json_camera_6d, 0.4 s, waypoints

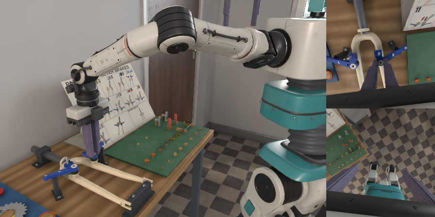R 325 -361 1033, -1 93 37, 94 -12 32, 128. L -226 138 792, -1 93 37, 49 -32 81, 16. Base. Camera 513, 1 -93 -37
{"right": {"position": [0.325, -0.361, 1.033], "rotation": [-0.344, -0.351, 0.871, 0.939, -0.116, 0.323], "gripper": 0.128}, "left": {"position": [-0.226, 0.138, 0.792], "rotation": [-0.871, -0.194, 0.452, 0.491, -0.319, 0.810], "gripper": 0.016}, "base": [0.000, 0.000, 0.000]}

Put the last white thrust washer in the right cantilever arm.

{"right": {"position": [0.325, -0.361, 1.033], "rotation": [-0.343, -0.352, 0.871, 0.939, -0.116, 0.323], "gripper": 0.128}, "left": {"position": [-0.226, 0.138, 0.792], "rotation": [-0.871, -0.194, 0.452, 0.492, -0.319, 0.810], "gripper": 0.031}, "base": [0.000, 0.000, 0.000]}
